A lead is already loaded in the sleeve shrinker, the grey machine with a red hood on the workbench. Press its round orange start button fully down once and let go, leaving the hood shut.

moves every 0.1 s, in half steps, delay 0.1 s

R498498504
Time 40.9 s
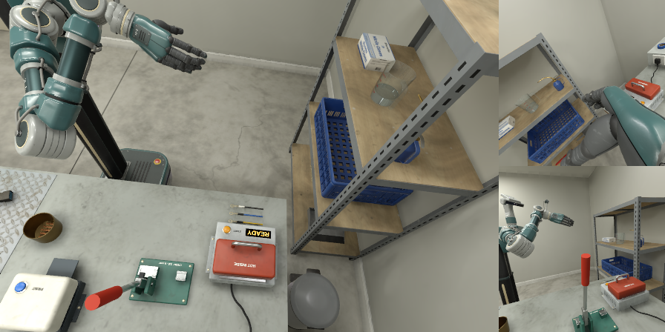C556 R473600405571545554558506419096t515488623i521606624m504606625r487607622l472604602e393631346

Rt507504501i500503499m500501500
Rt537527501i501509496m500509499r500504499
Rt558557487i503525486m500522495r499513495l497504497
Rt551582467i505530479m500539482r497528485l494509493
Rt511588453i505530475m500535479r496531480l490516486
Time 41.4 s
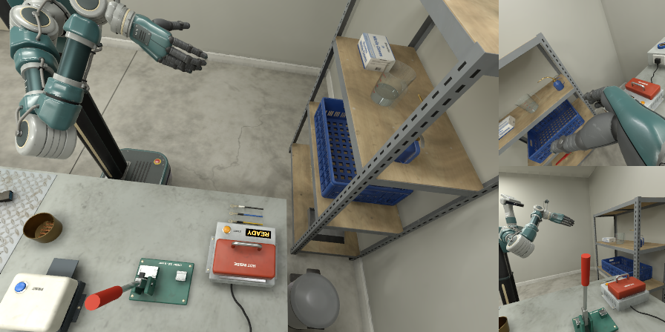C556 R473600405571546554558506419089t552512624i522615620m504616624r487612620l471605602e393631346

Rt486562464i503516485m501522484r496522484l491516485
Ri501505495m501507493r498509492l494508492
Rt488509496i499498502m500499501
Rt494494506i493474520m499473518r500489509l499499500
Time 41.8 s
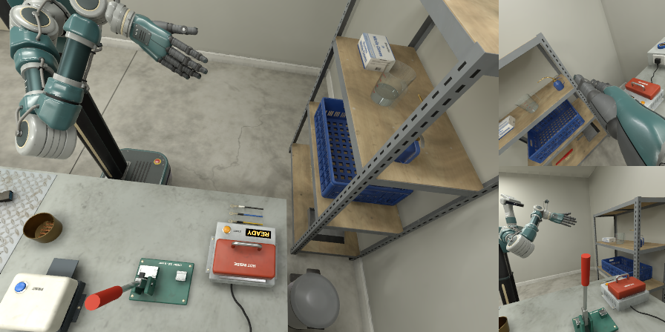C556 R473600405571545554558506419035t567596578i526641600m504651604r483642601l462619591e393631346

Rt492479512i491442527m499427517r502450520l502477512
Rt482465511i493422519m501401481r505410499l510438505
Rt471456500i497438506m503424453r507414460l515425476
Rt473464493m502466455r506450446l512448458
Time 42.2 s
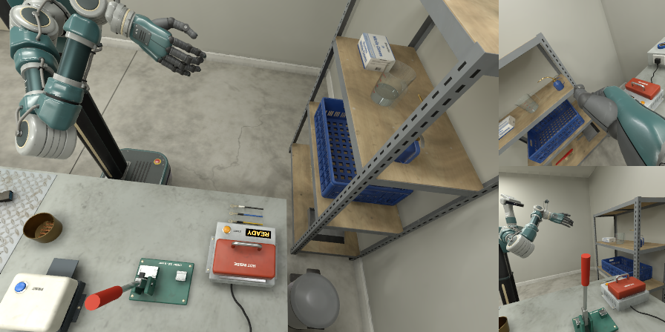C556 R473600405571546554558506419000t551582588i517587629m504577620r484590620l466590605e393631346

Ri500490498m501494479l507483463
Rt492491497i500496499m500499494r500499488l503499484
Rt496497498l501501494
R500506496496502502500t497497499i500494498
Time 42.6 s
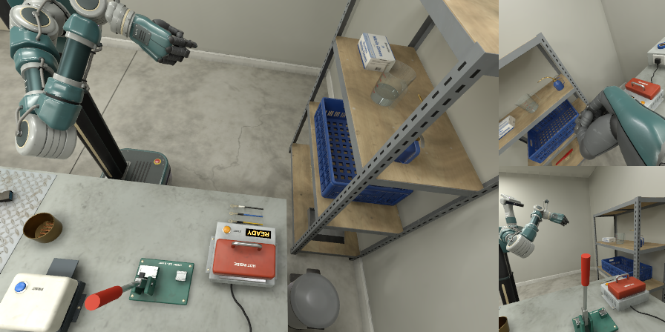C556 R473600405571545554558506419000t524547582i517554626m506544575r490540567l477539562e393631346

R503518486492506504500
R508534469486510507500
R514548457483512511500
R519560447479516513500
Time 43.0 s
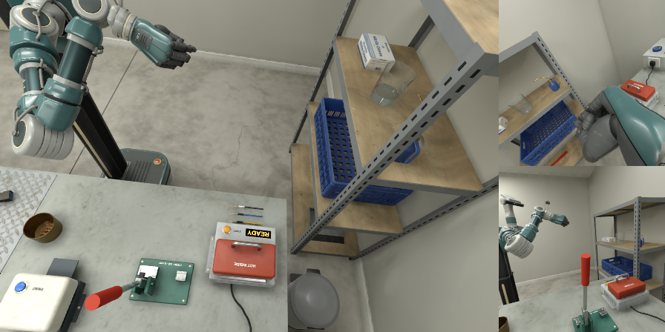C556 R474603402571550549555503417000t522544581i517548624m506543574r490540567l478539559e391631345

R522568439475518515500
R526572434473518518500
R526572432473520518500
R526572432473520518500
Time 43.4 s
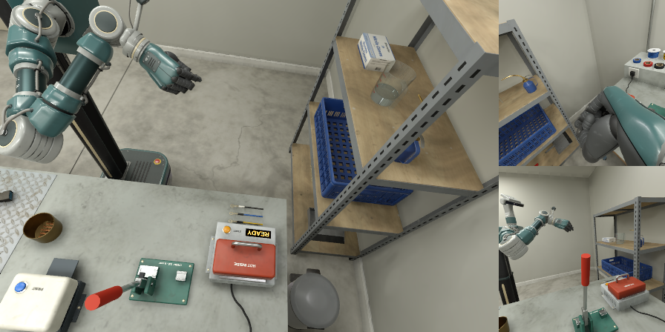C556 R478615390570562535547496412000t521544581i517548624m506543574r490540567l478539559e385631343

R526574432473520518500
R528572430473520518500
R528572432473520518500
R528572432473520516500
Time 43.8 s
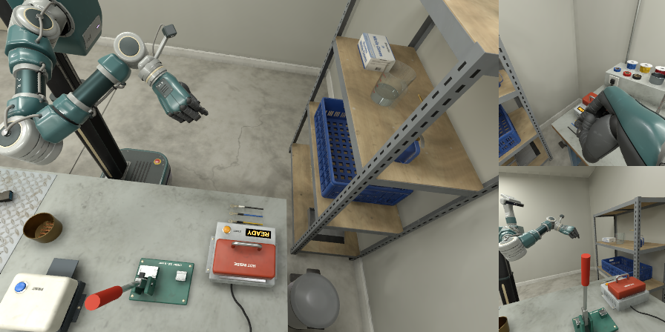C556 R484633373564576510535483408000t521544581i517548624m506543574r490540567l478539559e385633344

R528574432473520516500
R526570436473518516500
R525564444475516515500e518490503
R521560449479516513500e520454495
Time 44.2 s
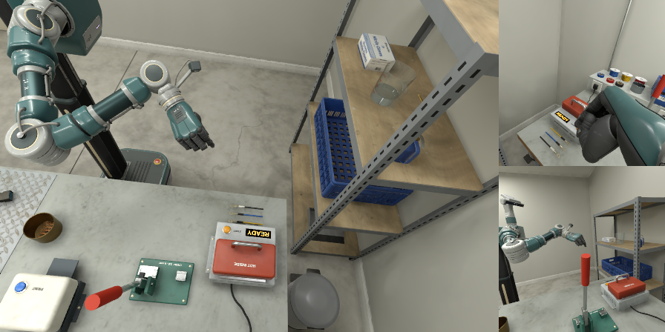C556 R489646360555583490526472408000t521544581i517548624m506543574r490540567l478539559e388637346

R519556449479516513500e526436494
R519560449479516513500e534444502
R521566447479516515500e549456513
R523576443477518517500e555468521
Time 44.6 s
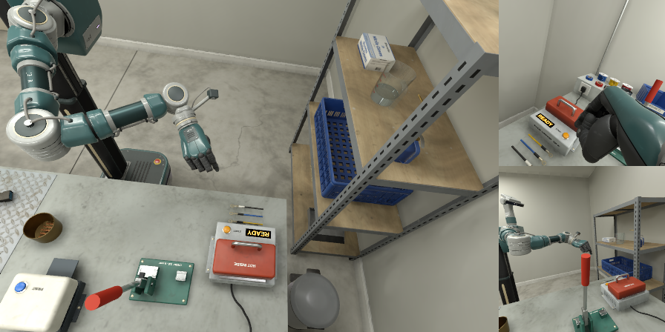C556 R494660346544585470519458411000t521544581i517548624m506543574r490540567l478539559e393627346

R522582439475518517500e568484532
R522588439473518518500e575502542
R523586443473518518500e573522550
R519584453475518517500e573532558
